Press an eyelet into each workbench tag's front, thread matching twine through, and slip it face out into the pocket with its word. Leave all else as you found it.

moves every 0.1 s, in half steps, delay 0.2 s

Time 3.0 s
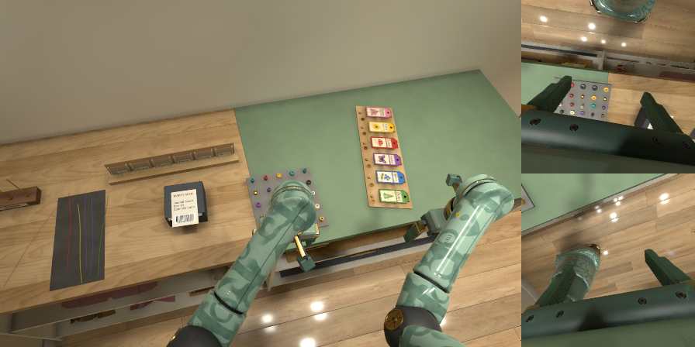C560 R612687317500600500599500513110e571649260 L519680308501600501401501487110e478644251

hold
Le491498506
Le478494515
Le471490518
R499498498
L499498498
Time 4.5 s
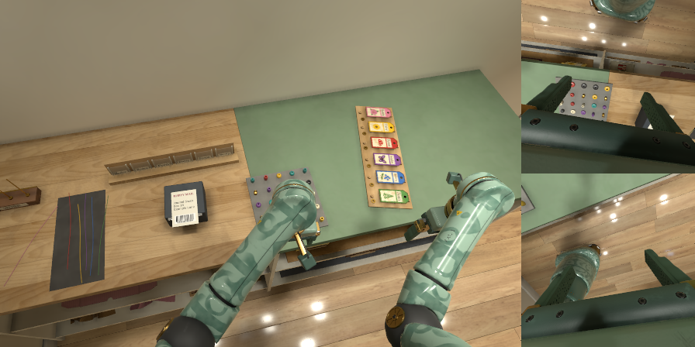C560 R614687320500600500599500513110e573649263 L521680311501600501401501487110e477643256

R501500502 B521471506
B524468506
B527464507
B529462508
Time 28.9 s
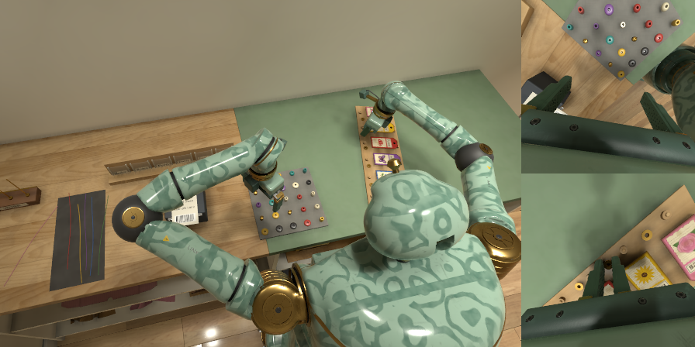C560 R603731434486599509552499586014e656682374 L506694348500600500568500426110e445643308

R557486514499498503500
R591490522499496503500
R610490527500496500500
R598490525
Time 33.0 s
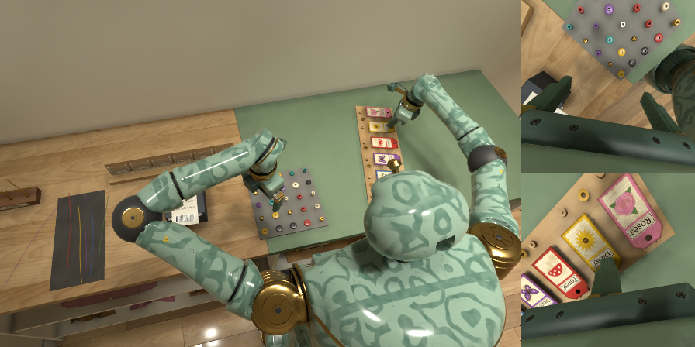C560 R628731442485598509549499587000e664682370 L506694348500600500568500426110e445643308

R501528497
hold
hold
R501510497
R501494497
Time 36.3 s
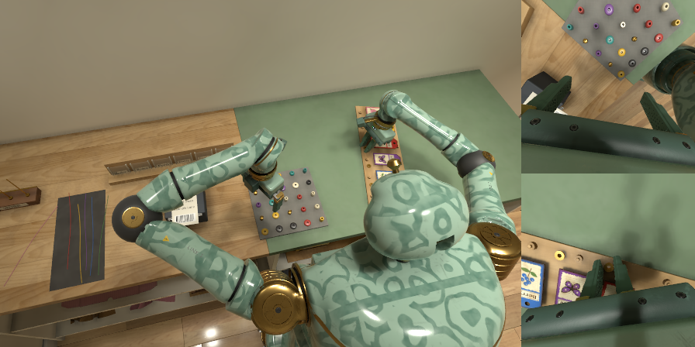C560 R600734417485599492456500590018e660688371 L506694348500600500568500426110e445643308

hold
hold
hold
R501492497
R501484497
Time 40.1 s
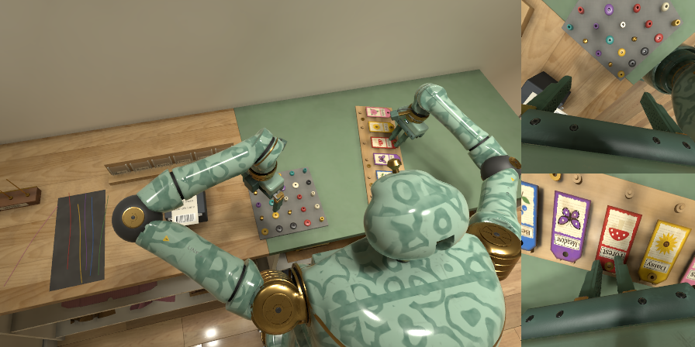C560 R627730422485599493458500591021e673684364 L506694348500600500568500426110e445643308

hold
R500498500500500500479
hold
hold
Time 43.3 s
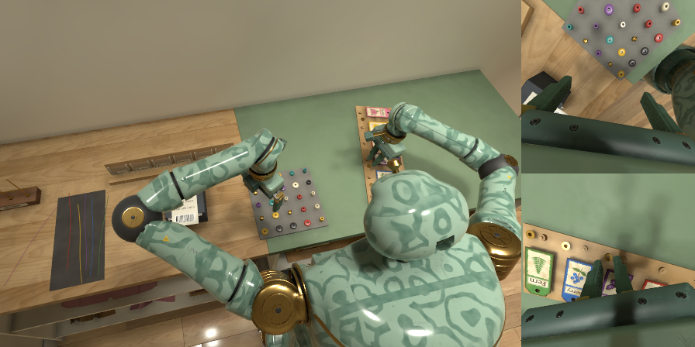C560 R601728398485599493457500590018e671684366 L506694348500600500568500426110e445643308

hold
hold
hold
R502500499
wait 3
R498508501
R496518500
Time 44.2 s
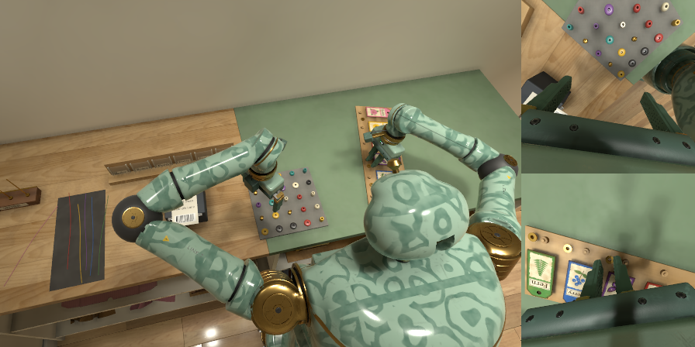C560 R601728398485599493456500590018e671685365 L506694348500600500568500426110e445643308

R497522499
R499520498
R499516498
R500510500
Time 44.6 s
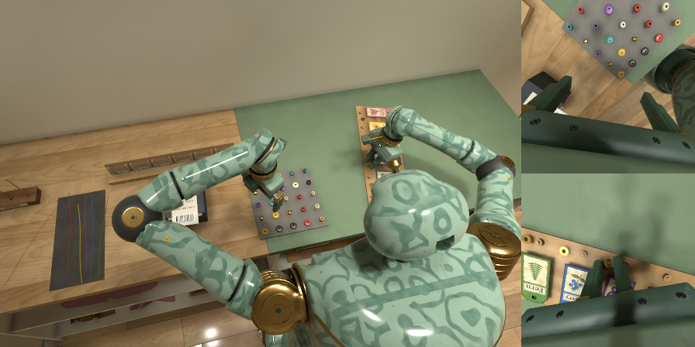C560 R601732398485599493456500590018e671687365 L506694348500600500568500426110e445643308

R500504500
hold
R499500498
R499500498500500500489
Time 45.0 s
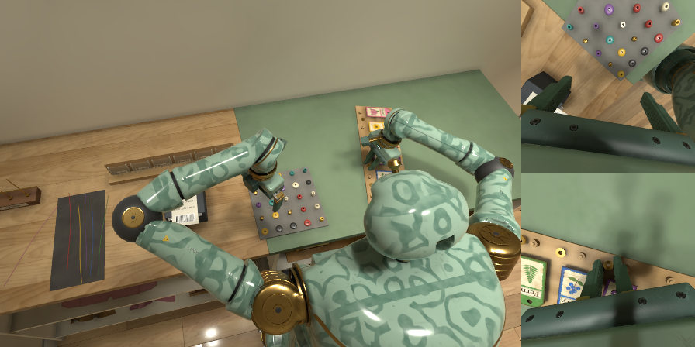C560 R601734398485599493457500590018e670688365 L506694348500600500568500426110e445643308

hold
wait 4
R502492499
R502484499
R500478500
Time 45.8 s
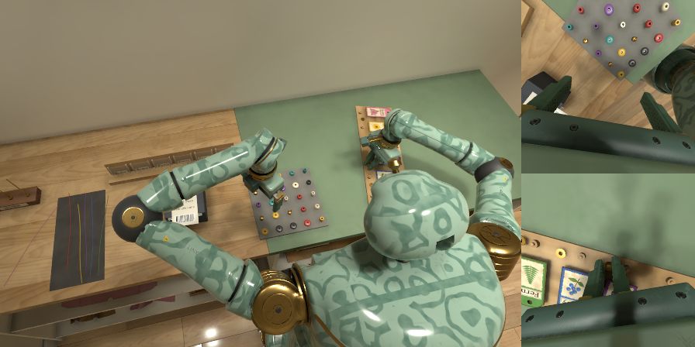C560 R601734398485599493457500590014e670688365 L506694348500600500568500426110e445643308

R504476500
R528482506
R556488512
R590490520500502500500
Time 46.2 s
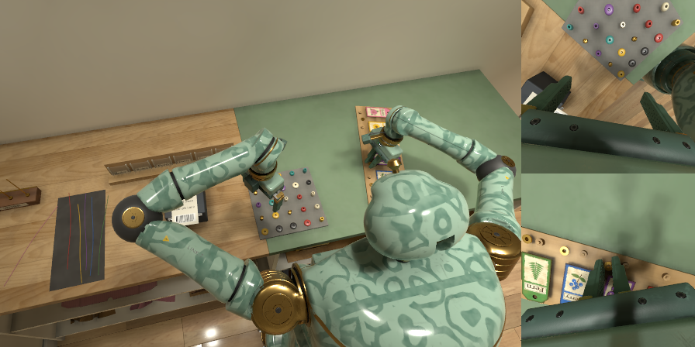C560 R602729398485599493456500590014e672685365 L506694348500600500568500426110e445643308

R608488523
R599490521500502500500
R571492515500502500500
R535496507
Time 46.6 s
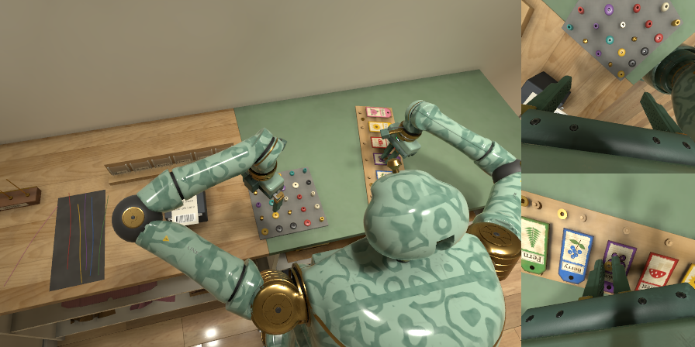C560 R618727402485599493457500590014e681683359 L506694348500600500568500426110e445643308

R512498504
hold
hold
R499506498
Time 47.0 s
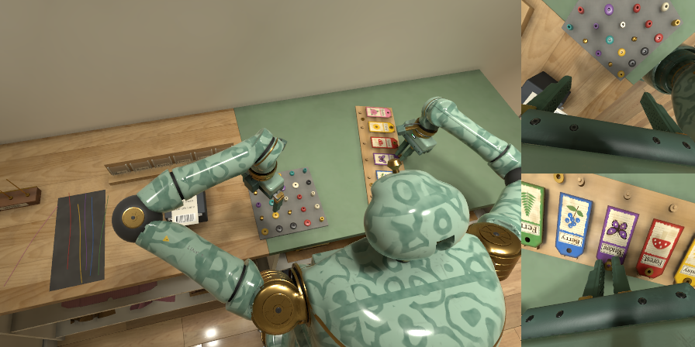C560 R627727404485599493458500591014e685681355 L506694348500600500568500426110e445643308

R499514498
R499518498
R499516498
R499510498
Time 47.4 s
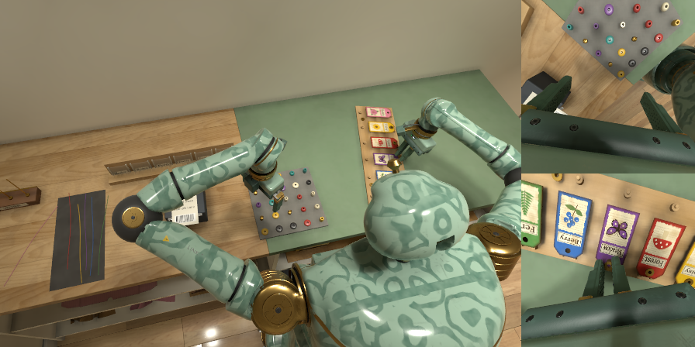C560 R627728404485599493458500591014e685682355 L506694348500600500568500426110e445643308

R500506500
R500504500
R499504498
hold
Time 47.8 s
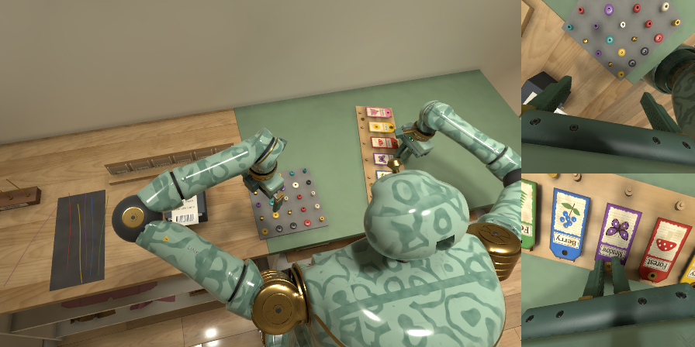C560 R627731404485599493458500591014e684683355 L506694348500600500568500426110e445643308

R499500498500500500510
R502498499500500500508
hold
hold
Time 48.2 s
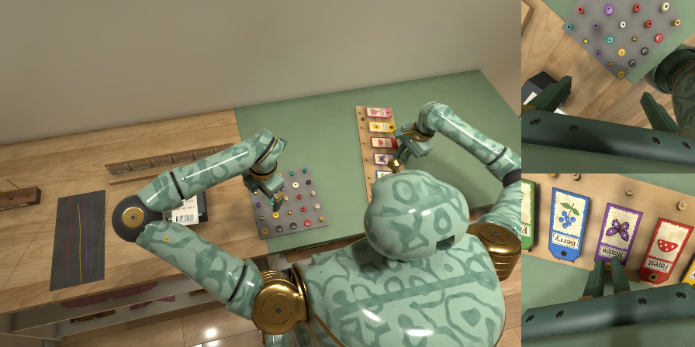C560 R627731404485599493458500591024e685683355 L506694348500600500568500426110e445643308

hold
R497494499
R497490497
R495490498
R495494498
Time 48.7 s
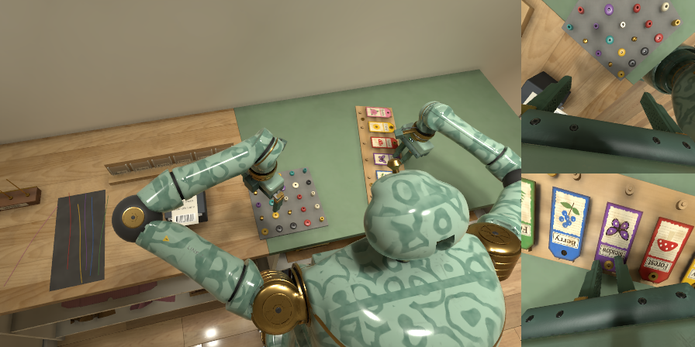C560 R627731404485599493458500591022e685683355 L506694348500600500568500426110e445643308

R497498497
hold
hold
R500498500500500500479
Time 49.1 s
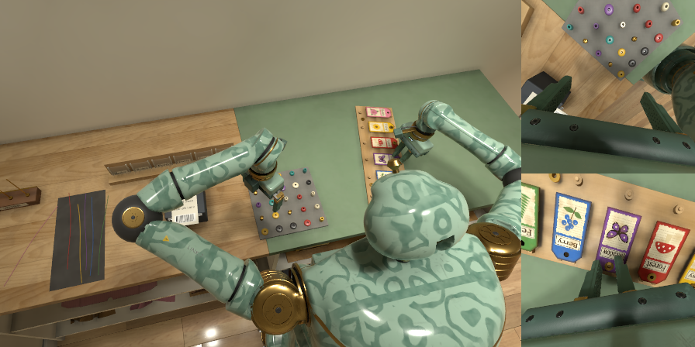C560 R626730404485599493458500591022e684683355 L506694348500600500568500426110e445643308

hold
hold
hold
hold
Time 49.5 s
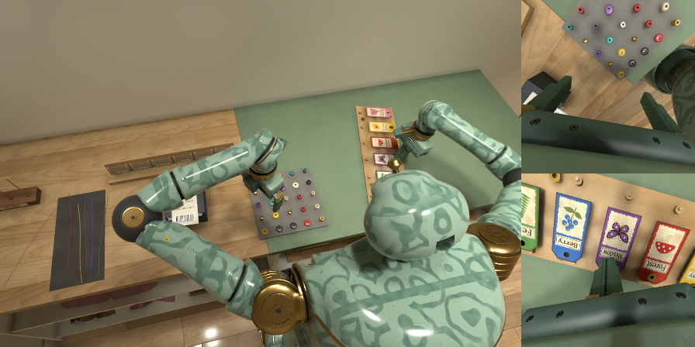C560 R626730404485599493458500591000e684683355 L506694348500600500568500426110e445643308

R499502498
R499506498
R502512499
R502514499
R502516499
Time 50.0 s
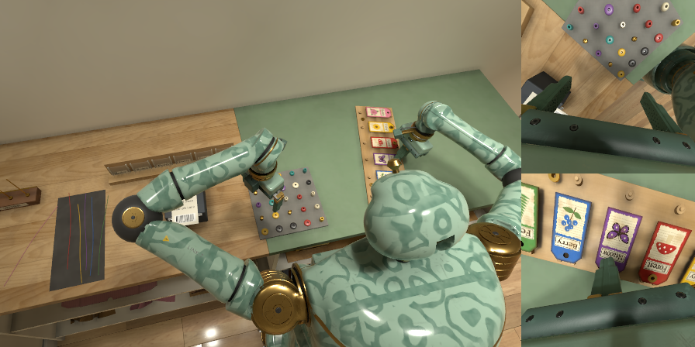C560 R626731404485599493458500591000e684683355 L506694348500600500568500426110e445643308

R501522497
R501524497
R501524497
hold
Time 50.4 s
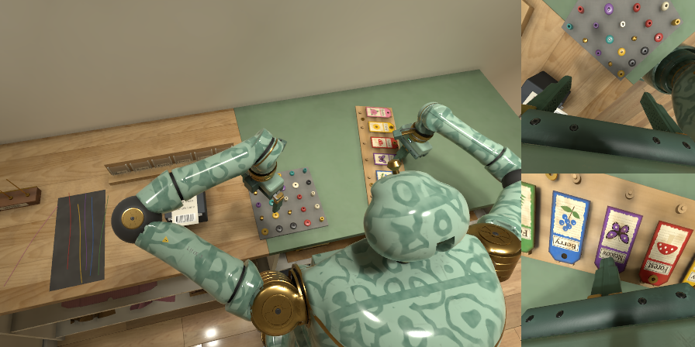C560 R626732404485599494458499591000e684684355 L506694347500600500568500426110e445643308

hold
R501510497
R501494497
R501478497
R497468497500500500510
R482476481500500500507
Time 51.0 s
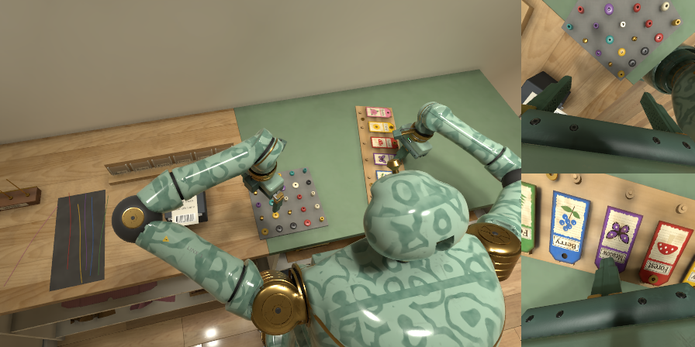C560 R626731404485599493458500591000e684683355 L506694348500600500568500426110e445643309

R462492465500498500500
R441500444500494500506
R425502427500492500511
R418502419498494501500
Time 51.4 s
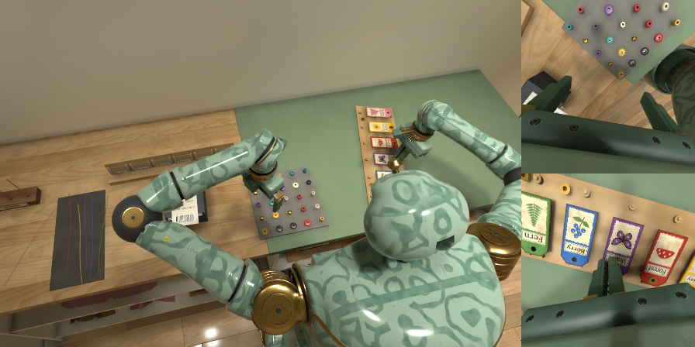C560 R623727400485599493458500591004e684682356 L506694348500600500568500426110e445643308

R420500424498494501503
R437500439
R456500455500496500500
R478500477
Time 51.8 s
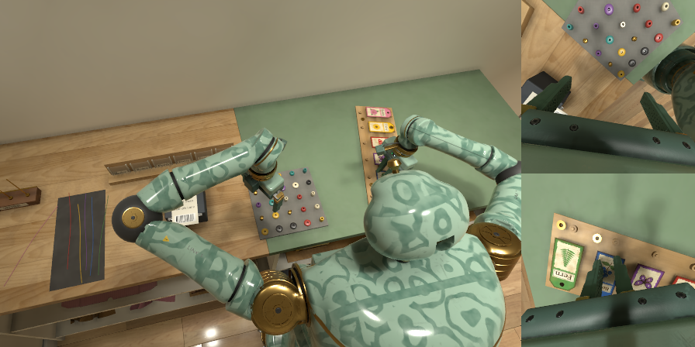C560 R604728383486599492453500588018e678684361 L506694348500600500568500426110e445643308

R493500492
hold
hold
R500510500
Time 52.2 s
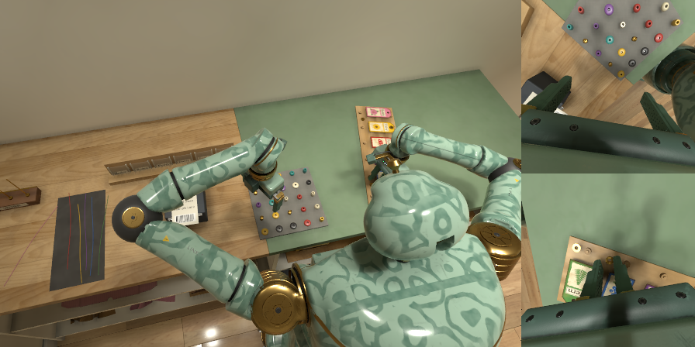C560 R600728379486599492452500588018e676684362 L506694348500600500568500426110e445643308

R498520501
R498524501
R500520500
R501514497
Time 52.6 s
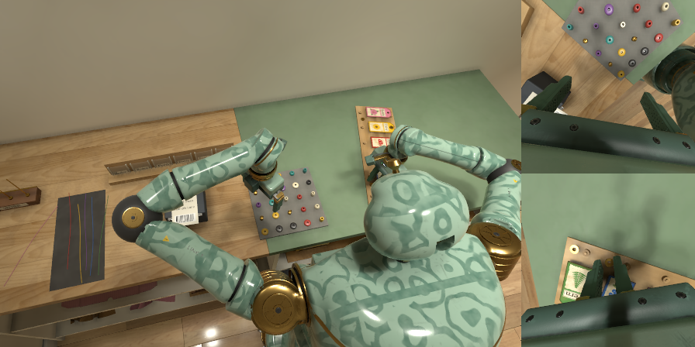C560 R600731379486599492452500587018e676686362 L506694348500600500568500426110e445643308

R502510499
R500506500
hold
hold
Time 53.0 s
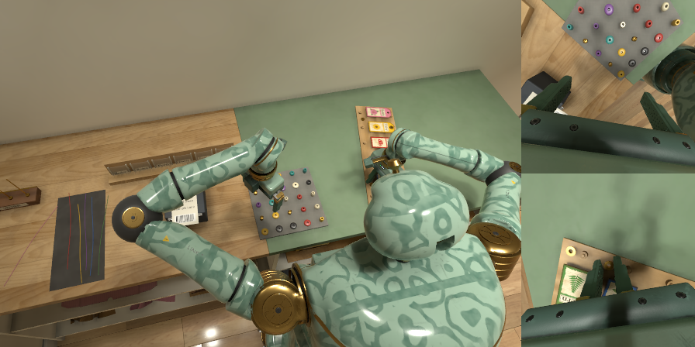C560 R600734379486599492452500588018e676687361 L506694348500600500568500426110e445643308

R499500498500500500489
hold
hold
hold
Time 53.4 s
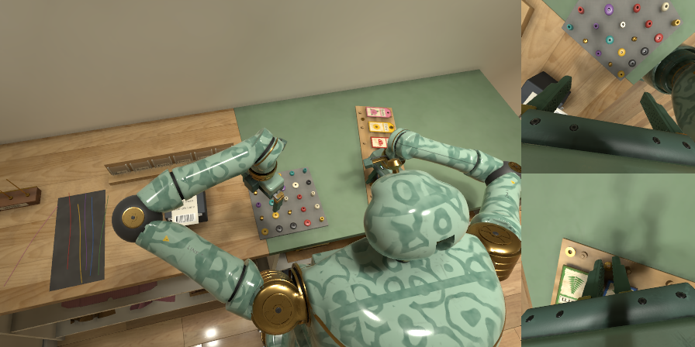C560 R600734379486599492452500588014e676687361 L506694348500600500568500426110e445643308

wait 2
R500492500
R500484500
R502478499
R504476500
R519482503
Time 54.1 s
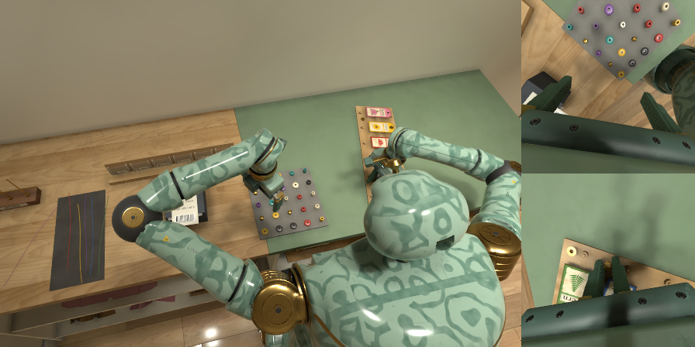C560 R600732379486599492452500588014e676687361 L506694348500600500568500426110e445643308

R538490509
R562492514498498501500
R578492518500496500500
R586490521500496500500
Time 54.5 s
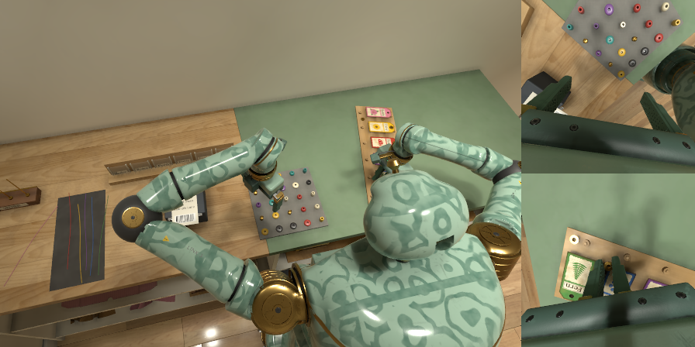C560 R605729380486599492451500587014e679684360 L506694348500600500568500426110e445643308

R584492520500496500500
R566492514
R545494510
R523498504
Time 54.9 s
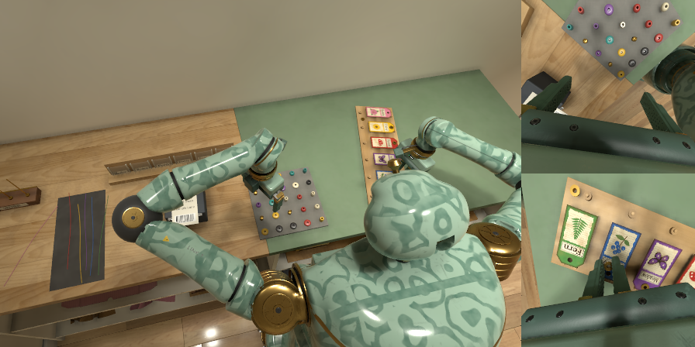C560 R624727385485598491449500586014e691679348 L506694348500600500568500426110e445643308

hold
R500500500
hold
hold
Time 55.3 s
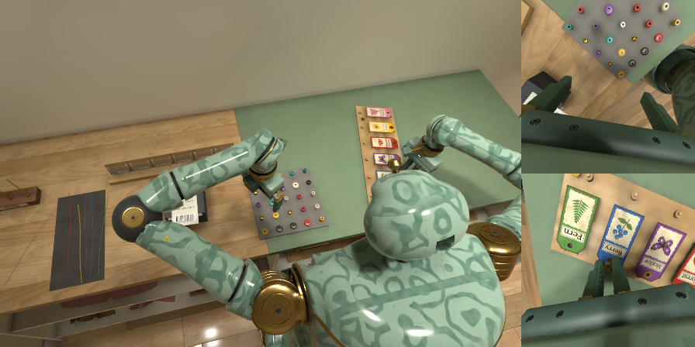C560 R627727386486599491449500586014e692678347 L506694348500600500568500426110e445643308

R499506498
R497514499
R497518499
R498516501
